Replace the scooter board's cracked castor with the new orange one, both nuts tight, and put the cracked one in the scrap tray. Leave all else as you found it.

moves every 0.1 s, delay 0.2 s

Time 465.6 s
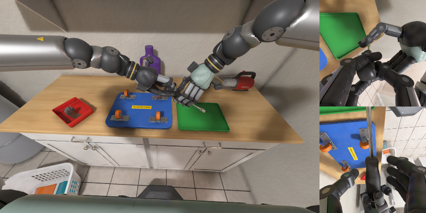C548 R518574333446584503495500400053t500464645i523534646m500534646r477534646e615513278 L508566332586551499545422457025t500511645i523507641m500468646r477510642e380516292

Rt500505500i500496500m500495500r500495500
Rt500505500i500496500m500495500r500495500
Rt500505500i500496500m500496500r500495500
Rt500505500i500496500m500496500r500495500
Rt500505500i500496500m500496500r500495500
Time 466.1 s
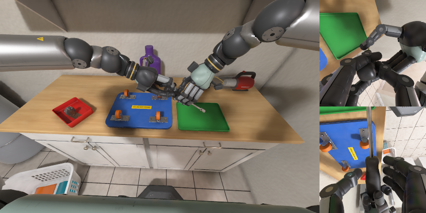C548 R518574333446584503495500400038t500470645i523528646m500527646r477526646e615513278 L508566332586551499545422457025t500511645i523507641m500468646r477510642e380516292

Rt500505500i500496500m500496500r500495500
Rt500505500i500496500m500496500r500495500
Rt500505500i500496500m500496500r500501500
Rt500499500i500496500m500496500
Rt500499500i500496501m500496501
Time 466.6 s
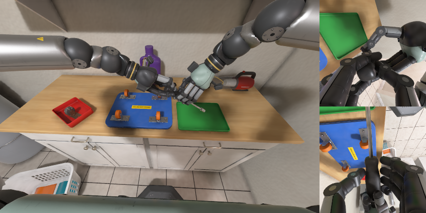C548 R518574333446584503495500400026t500477645i523522646m500521646r477521647e615513278 L508566332586551499545422457025t500511645i523507641m500468646r477510642e380516292

Rt500505498i500499499m500499499r500497499
Rt500515495i500496498m500495498r500492498
Rt500523491i500492497m500491496r500488497
Rt500523491i500490497m500489497r500488497
Rm500489496r500488496
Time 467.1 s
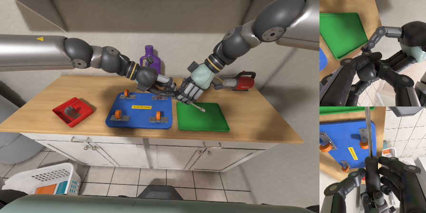C548 R518574333446584503495500400023t500478645i523519646m500519646r477521646e615513278 L508566332586551499545422456025t500511645i523507641m500468646r477510642e380516292

Rt500521491r500487496
Ri500489497
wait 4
L501500499
hold
hold
hold
Lt500493497m500513498
Lt500499500m500501500
Lt500501500i500499500m500499500r500499500
hold
Lt500501500i500498500m500499500r500498500
Lt500501500i500497501r500497501
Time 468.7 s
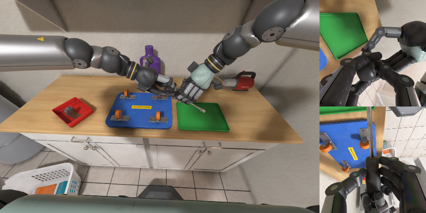C548 R518574333446584503495500400021t500480644i523519646m500519646r477521646e615513278 L508566332586551499545422456028t500512645i523507641m500467646r477510641e380516292

Lt500502500
Li500498500r500496501
L499499499i500499500
L497498499r500496502
L493495499r500496502
L488492499m500501500r500499501
L482488499t500502500i500497501m500498500r500498500
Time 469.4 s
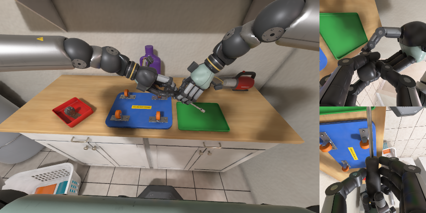C548 R518574333446584503495500400021t500480644i523519646m500519646r477521646e615513278 L507566332586550499545422457031t500514645i523504641m500465646r477507642e380516292

L476484499t500507499i500488502m500494500r500487502
L474483500t500510499i500476504m500491500r500483502
L476484500t500512500i500480504m500489500r500472504
L484489499t500513500i500481503m500488500
Lt500513500i500481502m500488500r500479502
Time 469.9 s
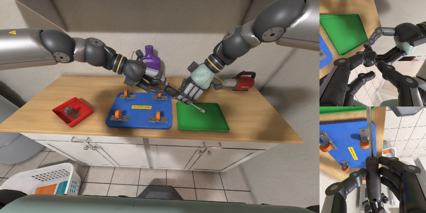C548 R518574333446584503495500400021t500480644i523519646m500519646r477521646e615513278 L497560333586550500545422457041t500519645i523494643m500461646r477497644e373518284

L500499499t500511500i500483501m500490500r500484500
Lm500495500
Lm500499500r500494500
R503500499500500498500 L496500499498499502500m500502500
R509503500500500496500 L489502500496497506500
